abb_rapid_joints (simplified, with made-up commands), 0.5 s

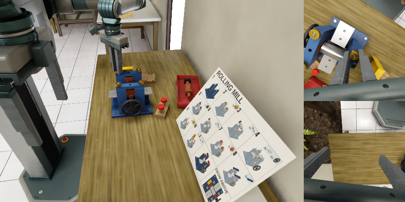R joints 12 110 6 125 -64 93 -146, 368 -477 1139, 0 0 -100, 0 100 0, 128. L joints 89 16 -85 123 92 -95 155, 425 -3 982, 0 1 -100, -74 68 0, 22. Torso joints 699. Base. Camera 593 -789 1424, -1 79 -62, 100 2 0
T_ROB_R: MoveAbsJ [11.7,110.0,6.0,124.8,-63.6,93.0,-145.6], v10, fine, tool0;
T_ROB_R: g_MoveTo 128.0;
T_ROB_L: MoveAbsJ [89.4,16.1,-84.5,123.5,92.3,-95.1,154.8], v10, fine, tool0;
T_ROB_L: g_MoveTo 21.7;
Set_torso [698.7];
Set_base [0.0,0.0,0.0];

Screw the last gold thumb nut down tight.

T_ROB_R: MoveAbsJ [11.6,110.0,6.0,124.7,-63.6,93.0,-145.6], v10, fine, tool0;
T_ROB_L: MoveAbsJ [88.6,16.1,-83.8,123.6,91.8,-95.8,102.1], v10, fine, tool0;
T_ROB_L: g_MoveTo 15.8;
